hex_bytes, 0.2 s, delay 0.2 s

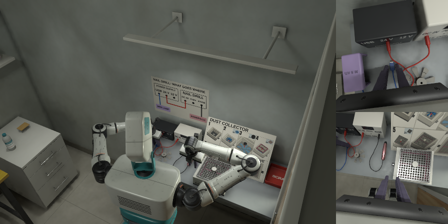R 54 1312 1072, 5 96 27, 87 9 -48, 26. L -181 1473 1400, 12 97 23, 88 0 -48, 26. Base. Camera 1494, -4 65 76, 100 7 0

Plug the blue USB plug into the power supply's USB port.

800800800800800800CCC8008008007FE80080DCC8800800800
